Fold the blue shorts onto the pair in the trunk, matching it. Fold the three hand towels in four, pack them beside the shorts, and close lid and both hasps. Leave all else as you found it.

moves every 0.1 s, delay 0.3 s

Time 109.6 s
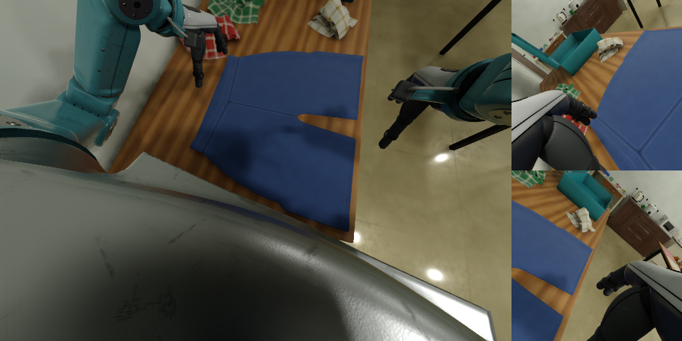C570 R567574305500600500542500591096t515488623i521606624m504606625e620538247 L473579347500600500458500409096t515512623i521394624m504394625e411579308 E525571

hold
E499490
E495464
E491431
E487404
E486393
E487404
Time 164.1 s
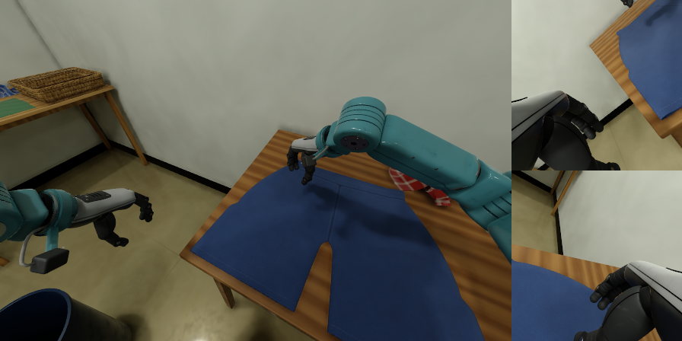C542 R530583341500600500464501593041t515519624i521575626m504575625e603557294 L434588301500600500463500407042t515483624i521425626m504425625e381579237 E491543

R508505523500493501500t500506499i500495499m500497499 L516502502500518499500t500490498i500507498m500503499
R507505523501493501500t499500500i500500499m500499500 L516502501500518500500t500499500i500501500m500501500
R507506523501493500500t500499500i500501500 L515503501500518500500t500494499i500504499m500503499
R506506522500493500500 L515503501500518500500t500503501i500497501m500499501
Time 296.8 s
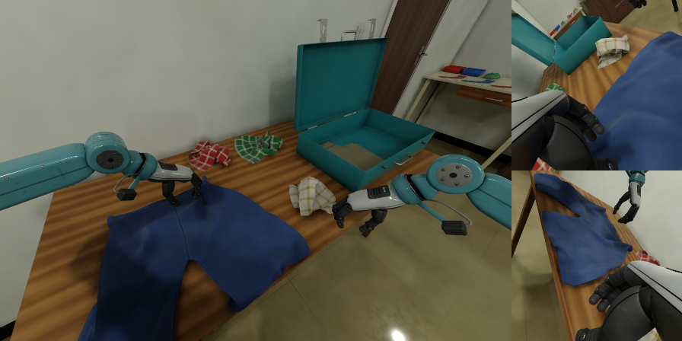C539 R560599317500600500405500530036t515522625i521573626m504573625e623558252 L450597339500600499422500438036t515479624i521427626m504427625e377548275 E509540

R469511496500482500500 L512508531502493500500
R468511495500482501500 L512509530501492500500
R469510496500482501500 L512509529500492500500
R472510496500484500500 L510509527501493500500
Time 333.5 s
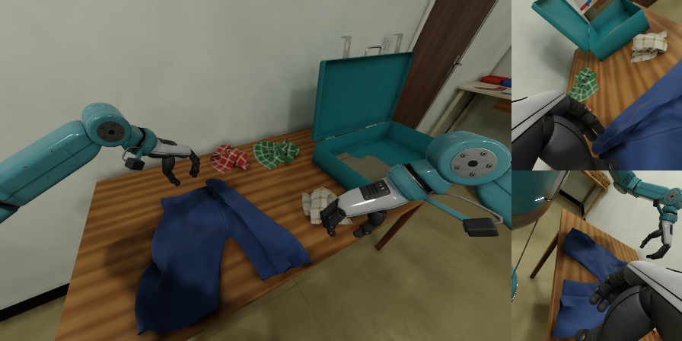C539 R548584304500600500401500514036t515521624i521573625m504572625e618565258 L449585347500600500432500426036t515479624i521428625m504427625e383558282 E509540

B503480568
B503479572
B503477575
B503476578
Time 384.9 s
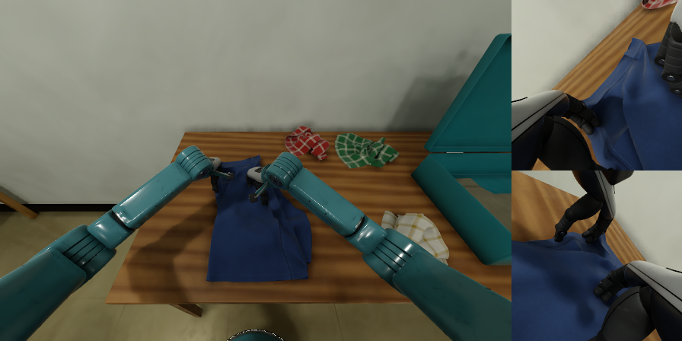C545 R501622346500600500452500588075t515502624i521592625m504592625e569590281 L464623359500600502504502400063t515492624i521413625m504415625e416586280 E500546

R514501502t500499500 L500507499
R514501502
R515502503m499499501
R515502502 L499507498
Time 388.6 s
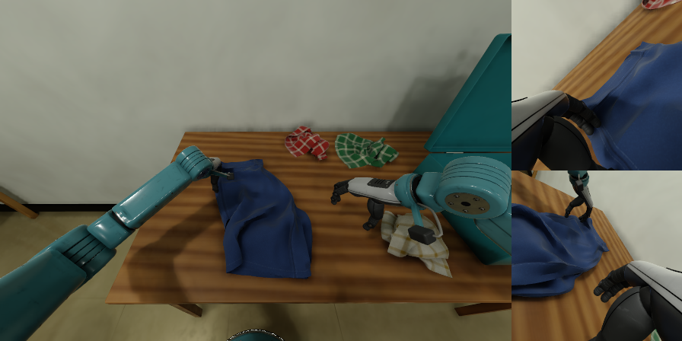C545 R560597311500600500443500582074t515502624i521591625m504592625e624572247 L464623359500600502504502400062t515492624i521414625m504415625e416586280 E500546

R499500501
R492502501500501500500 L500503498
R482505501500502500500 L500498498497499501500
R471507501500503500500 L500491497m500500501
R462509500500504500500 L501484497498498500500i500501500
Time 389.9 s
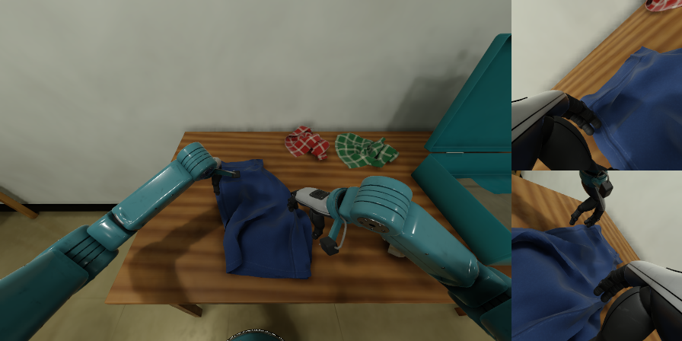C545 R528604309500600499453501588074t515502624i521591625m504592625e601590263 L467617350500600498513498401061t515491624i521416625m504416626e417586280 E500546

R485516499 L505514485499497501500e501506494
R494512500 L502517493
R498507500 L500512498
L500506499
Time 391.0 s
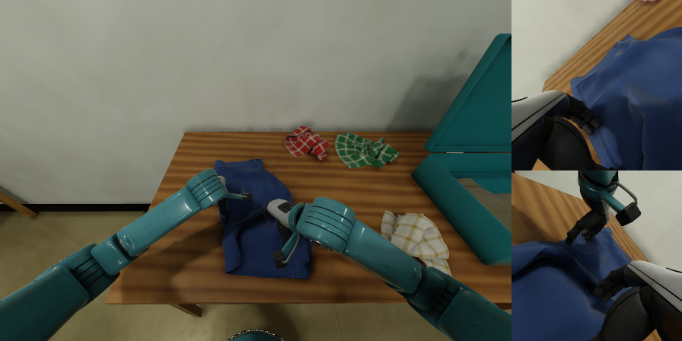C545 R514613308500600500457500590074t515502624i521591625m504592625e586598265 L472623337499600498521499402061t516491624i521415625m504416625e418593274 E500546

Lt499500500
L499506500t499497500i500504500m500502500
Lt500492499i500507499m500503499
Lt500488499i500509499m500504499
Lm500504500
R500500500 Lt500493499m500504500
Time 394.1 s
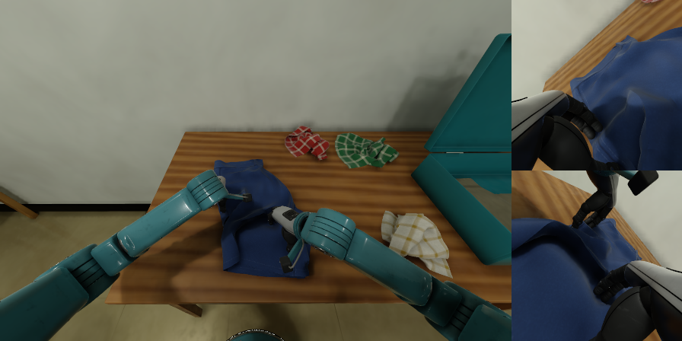C545 R518622309500600500457500590075t515501624i522592625m504592625e592598259 L472623337499600500521500402046t516484624i521423625m504423625e418593274 E500546

R514501503
R515502503
R514502503
R514502504
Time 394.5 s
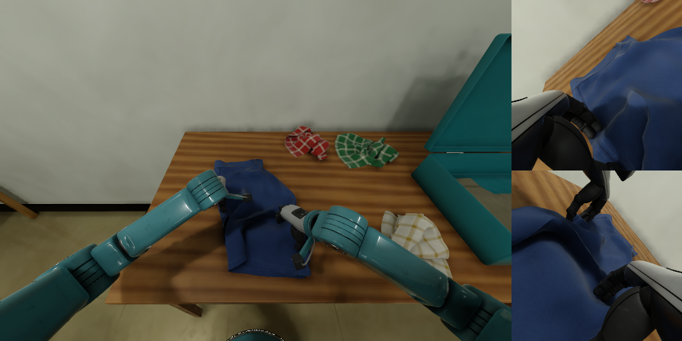C545 R524622310499600500457500590075t515501624i521592626m504592625e597596257 L472623337499600500521500402046t516484624i521423625m504423625e418593274 E500546

R514502504
R515501503
R515501503
R515502504t499501500
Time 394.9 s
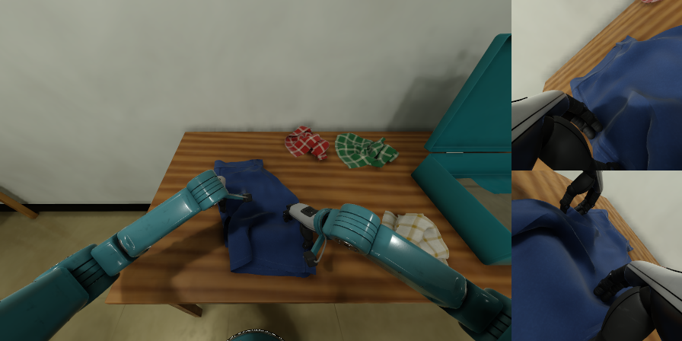C545 R530623311499600500457500590075t515501624i521591625m504592625e602594255 L472623337499600500521500402046t516484624i521423625m504423625e418593274 E500546

R515501504m499499499
R514501503
R512501503
R510502503m499499500
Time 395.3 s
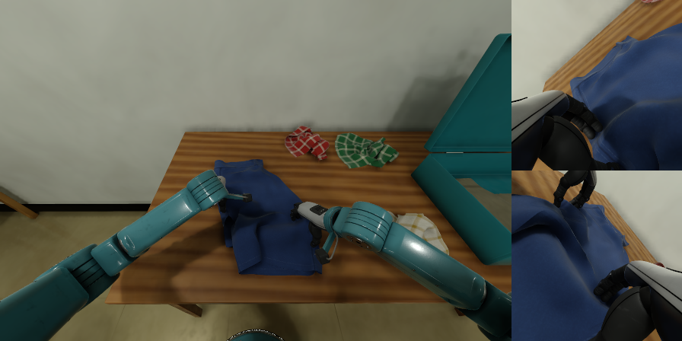C545 R536623313499600500457499590075t516502624i521592625m505592625e607591253 L472623337499600500521500402046t516484624i521423625m504423625e418593274 E500546

R508501502i500500501
R506501501m499498501
L499507499
hold
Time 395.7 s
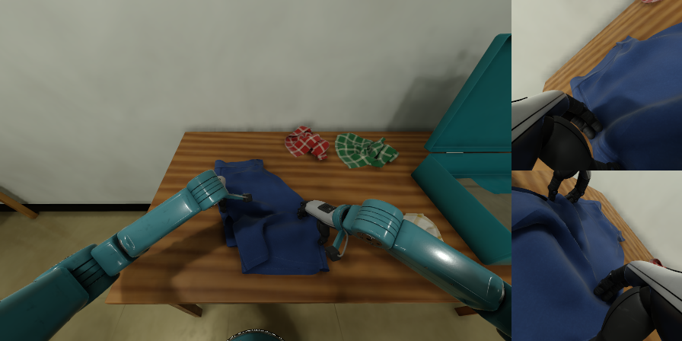C545 R541623314499600500457499590075t515502624i521592625m504593624e611588251 L472623337499600500521500402046t516484624i521423625m504423625e418593274 E500546

Rm498496501 L499506498
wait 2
R500499500500500500500i500500499m498496500 L499506499
R501491501499501499500
R502480501m499496500
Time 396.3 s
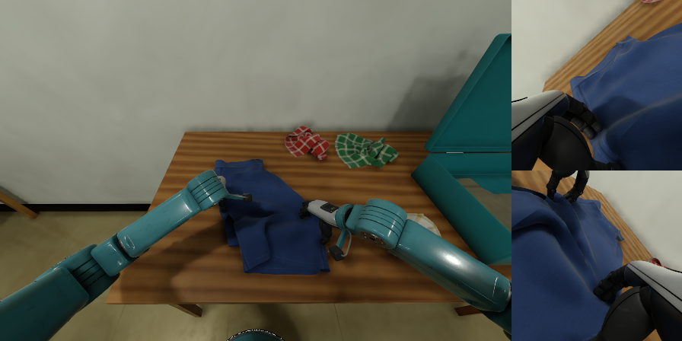C545 R542622314499600500457499590075t515502624i521592626m504593626e612587251 L472623337500600499521500402047t516485624i521423625m504424625e418593274 E500546

R503467502m500499500
R505459500m501502500
R513458497499497500500
R521463493499494500500
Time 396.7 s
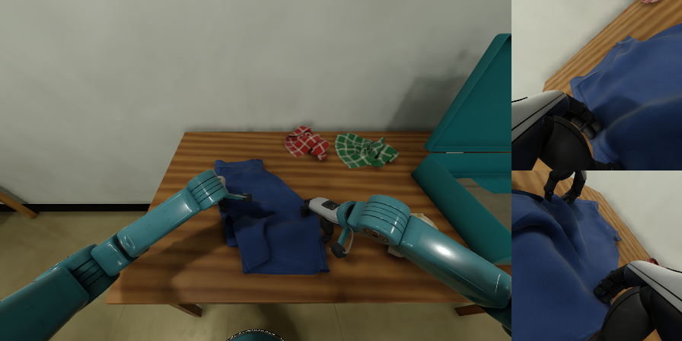C545 R542618314500600500457500590073t515502624i521592625m503590626e612586252 L472623337499600499521500402046t516485624i521423625m504424625e418593274 E500546

R529470489499493500500t500499500 L499507498
R535476486500494500500
R539482484500495500500
R539487484499495500500
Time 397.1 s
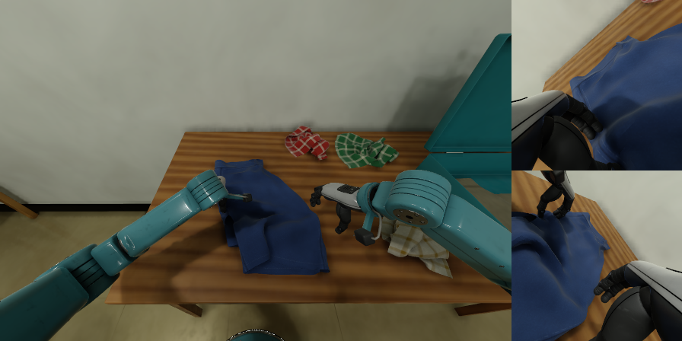C545 R548602313500600499454500589074t515502624i521592625m504591626e618578255 L472623337500600499521500402046t516485624i521423625m504424625e418593274 E500546

R531492486499496500500
R523496490500497500500e513411479
R518498492500498500500e502411486
R518498493500499500500e494427489
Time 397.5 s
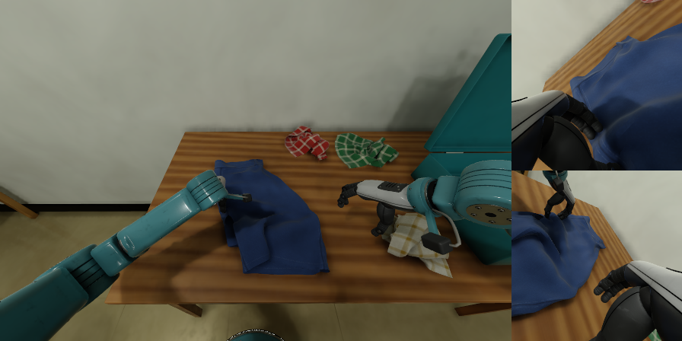C545 R563593306500600499447501585075t515502624i521592625m504592626e632557241 L472623337500600500521500402046t516485624i521423625m504424625e418593274 E500546

R518498493500499500500
R514499496
hold
R501500500
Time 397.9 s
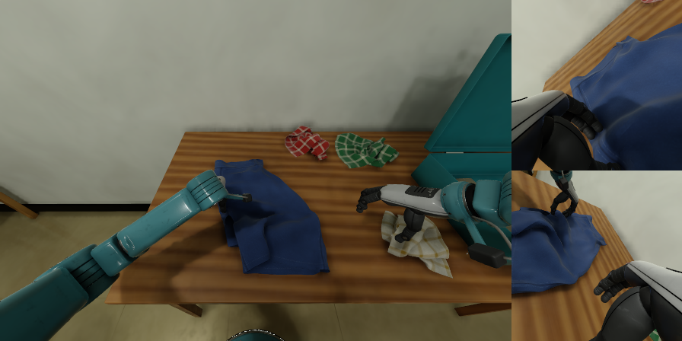C545 R572592302500600499444501583075t515502624i521592625m504592626e634522233 L472623337500600500521500402046t516485624i521423625m504424625e418593274 E500546

R500500500
Rt500501500i500498500 L499506498
Rt500507500i500492500m501494499 L499499498t499492500i500506500m500503500
R500500500500499500500t500512500i500487500m501488499 L500488497498501500500t500482497i500512499m500506499
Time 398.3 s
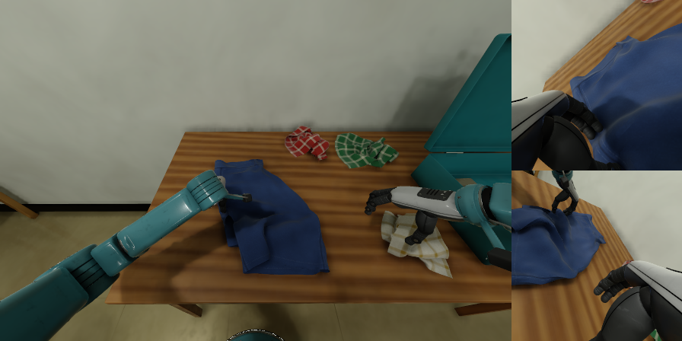C545 R575592301500600500443501582075t515502624i521592625m504592626e632515231 L472623337500600500521500402046t516485624i521423625m504424625e418593274 E500546

Rt500512500i500487500m500488500 L501473496499503500500t501472494i500519497m500510498
R499500499500499500500t500512500i500487500m500488500 L503461494500506500500t502473492i500518495m500511497
R498501500500498500500t500510500i500488500m500489500 L504461493500509499500t502480494i500515496m500510498
R496502502500497500500t500510500i500489500m500488500 L504470492500513499500t498513505i500493503m500498502
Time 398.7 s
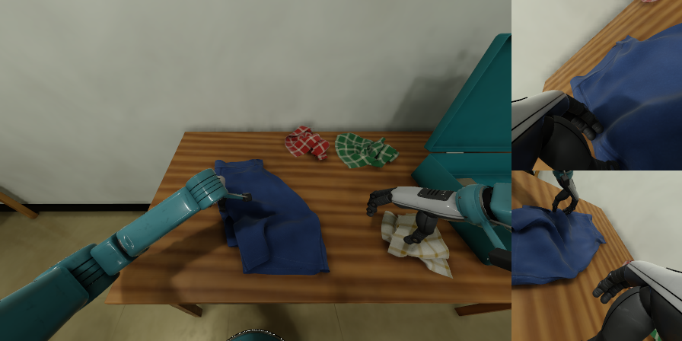C545 R575592300500600499443501582064t515507624i521585625m504586625e632515231 L472621336499600498521498402036t516479624i521428625m504426625e418593274 E500546

Rt500509500i500494500m500489500 L502484494500509500500t498515507i500491505m500500503
Rt500509500i500496500m500496500 Lt499506503i500497501m500499501
R500500500t500503500i500497500m500496500 Lt500505502i500498501m500499501
Rt500504500 L500500500m500501500
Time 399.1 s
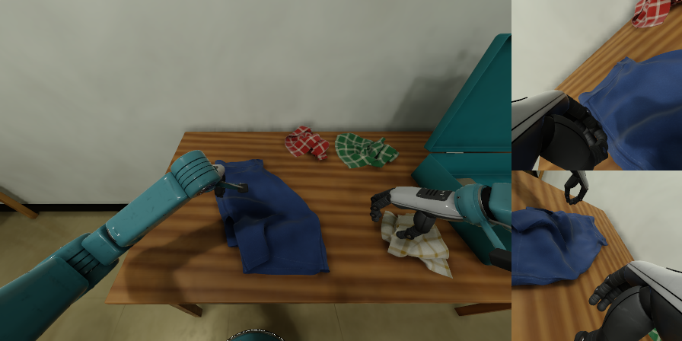C545 R575592301500600500440501580036t515520624i521570625m504572625e633516231 L473606333500600499508499400001t517456619i521444622m504437623e417589278 E500546

Rt501502499m500498500 B499499500
Rt501511497i500494498m500496499 B491494500
Rt500502500i500499500m500499500 B479484500
Rt500507498i500496499m500497499 B467476500
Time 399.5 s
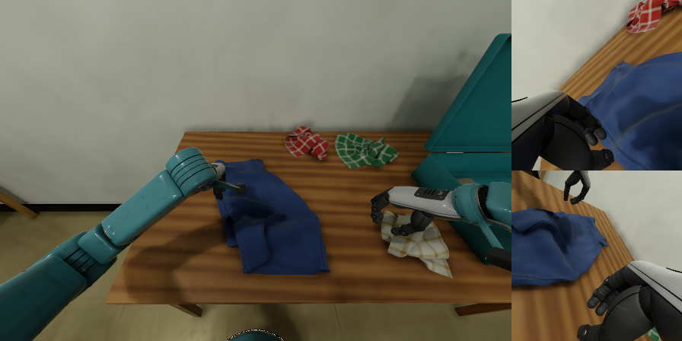C545 R574592301500600500440501580023t515527624i521565625m504565625e633517232 L473605332500600499505499400018t515468624i521437625m504434625e416588278 E500546

Rt499496502i500503502m500501501 B461471500
Rt500497501i500502501 B462472500
Rm500502501 B469477500
Rm500501500 B481486500
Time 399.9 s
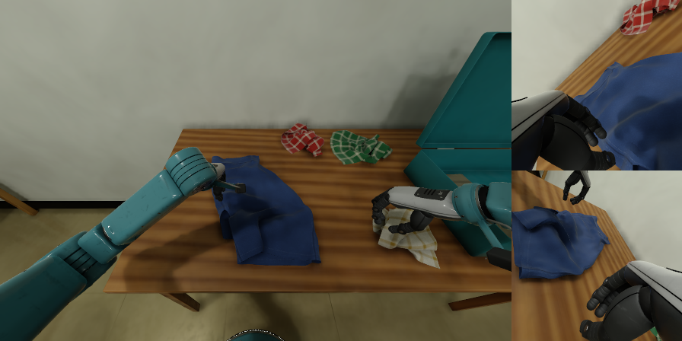C545 R574592301500600499440501580015t515532623i521562625m504563625e633517231 L474605332500600498505498400019t515470625i521436625m504436625e416588278 E500546

hold
hold
hold
hold
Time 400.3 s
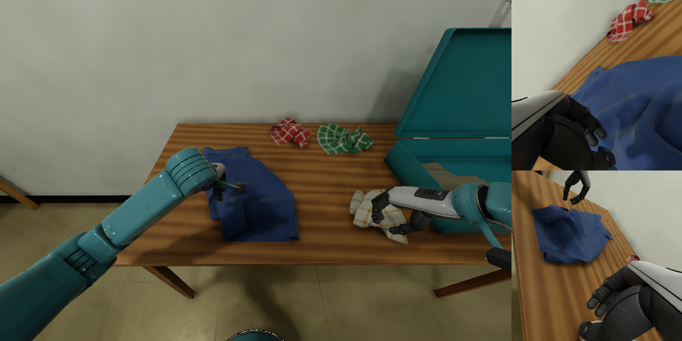C545 R574592301500600500440500580019t515530624i521564626m504564626e632517232 L473605333500600499505499400019t515470625i521436625m504436625e416589279 E500546

hold
hold
hold
R492500501 L501500496500502500500
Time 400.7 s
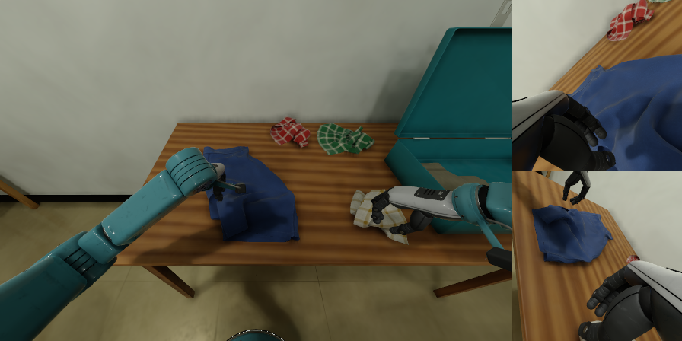C545 R574592301500600500440500580019t515530624i521564626m504564625e633517232 L473605332500600499505499400019t515470625i521436625m504436625e416588278 E500546

R485500503500499500500 L502500493500503500500
R481501504 L502500492500504500500
R482501504500499500500 L503500492500504500500
R483501504e499583508 L503501491500504500500
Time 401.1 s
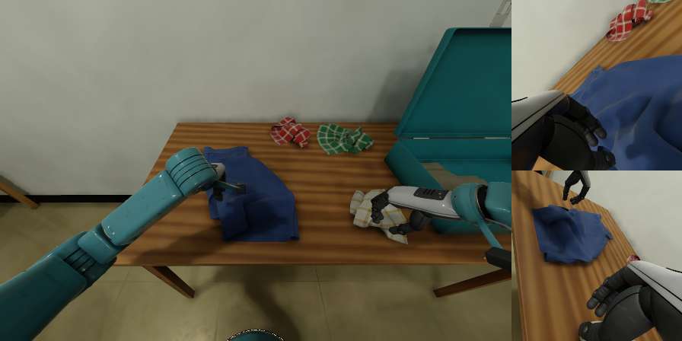C545 R573592301500600499440501580019t515530624i521564626m504564625e633518232 L474605332500600499504499400019t515470625i521436625m504436625e416588278 E500546

R481502504500499500500e490576515 L503501490500505500500
R473502505 L503501488500507500500
R468504506500498500500 L504501486500508500500
R466505507 L505501485500508500500
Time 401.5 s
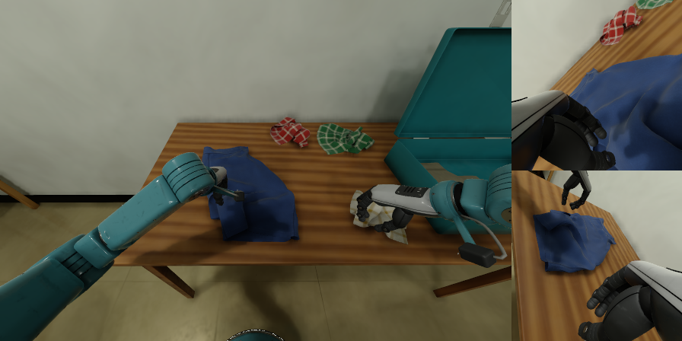C545 R566593303500600499439500579019t515530624i521564626m504564625e635545236 L475605328500600499499499400019t515470625i521436625m504436625e415589276 E500546

R467506507500498500500 L505502485500508500500
R468507507500497500500 L504503486500509500500
R468509506500497500500 L504503486500510499500
R469511506501498500500 L505503486500511499500
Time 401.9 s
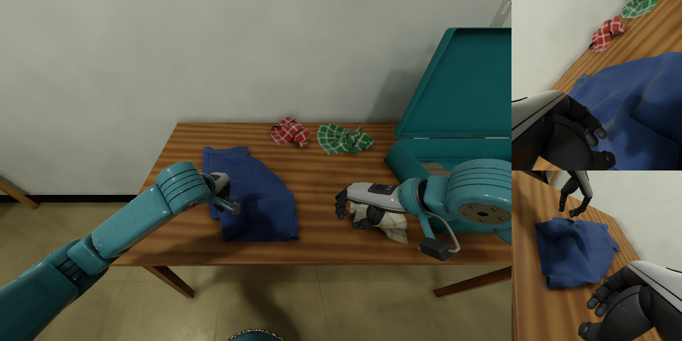C545 R553594305500600499437500578019t515530624i521564626m504564625e626567248 L477605323500600499488499401019t515470625i521436625m504436625e413590274 E500546

R470513506501498500500 L504504486500512500500
R471516505500497500500 L504505487500513500500
R473518505500497500500 L503506488500513500500
R476522505500497500500 L503507489500515500500
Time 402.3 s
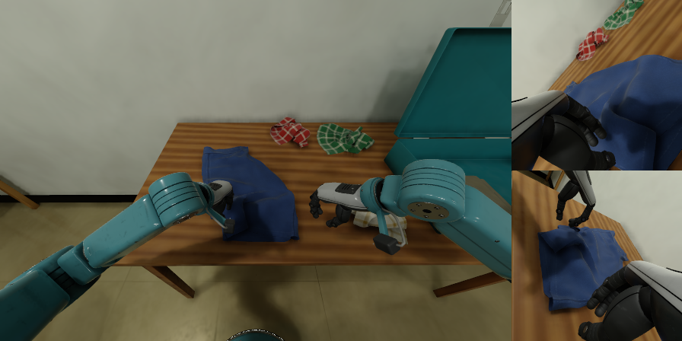C545 R540598308500600500435500576019t515530624i521564626m504564625e615578259 L478607317500600500474500404019t515470625i521436625m504436625e410591272 E500546

R482526503500496500500 L503511492500515500500
R489529501 L502515496500513499500
R494528501501498501500 L501519498500509499500
R497526500 L500522499
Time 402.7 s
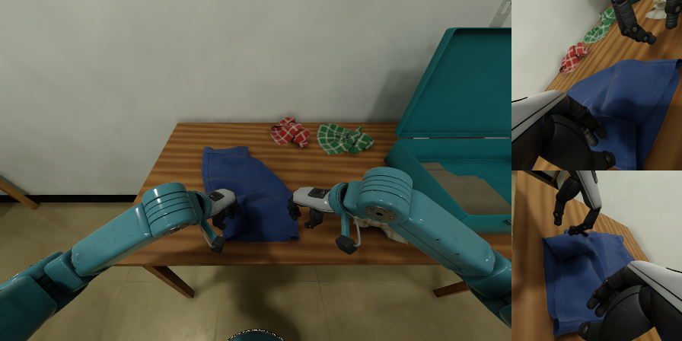C545 R529605310500600499432501573019t515530624i521564626m504564625e605585264 L480609312499600500455500411019t515470625i521436625m504436625e406591269 E500546

R500522500 L500522500500501500500
R501517500 L500519500
R500511500 L500513500
R500505500
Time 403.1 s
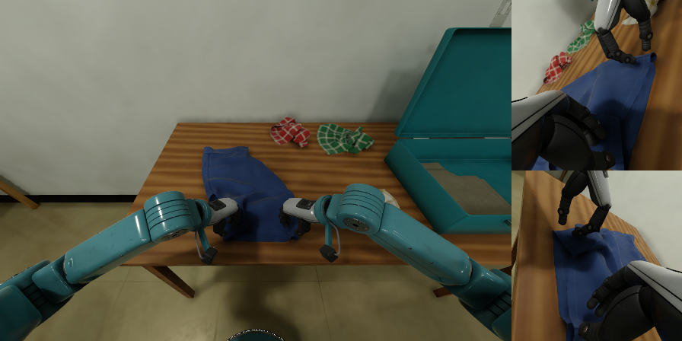C545 R525617311500600500429500570019t515530624i521564626m504564625e604589261 L480617310500600500443500418019t515470625i521436625m504436625e402591264 E500546

hold
hold
hold
hold
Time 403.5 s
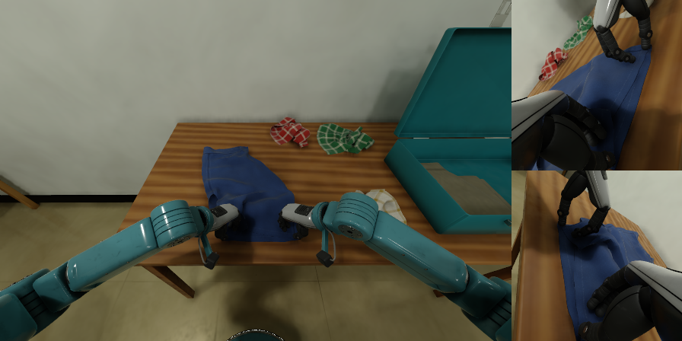C545 R525622311500600500429500570019t515530624i521564626m504564625e604591258 L480622310500600500443500418019t515470625i521436625m504436625e402593262 E500546

hold
R499500500
hold
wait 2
L500501500
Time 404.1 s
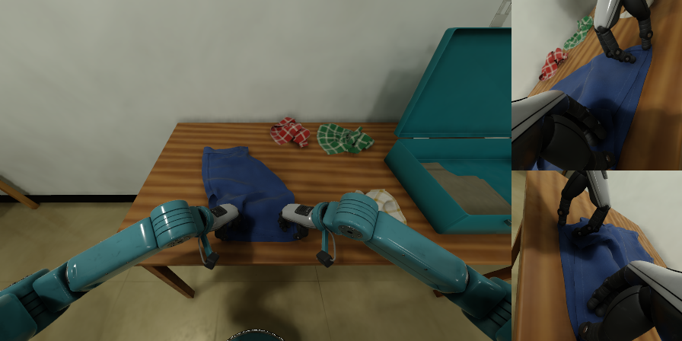C545 R525622311500600500429500570019t515530624i521564626m504564625e604591258 L480622310500600500443500418019t515470625i521436625m504436625e402592262 E500546

R500501500
R500502500 L500502500
R500502500 L500503500
R500502500 L500503500
R500502500 L500502500
R500502500 L500503500
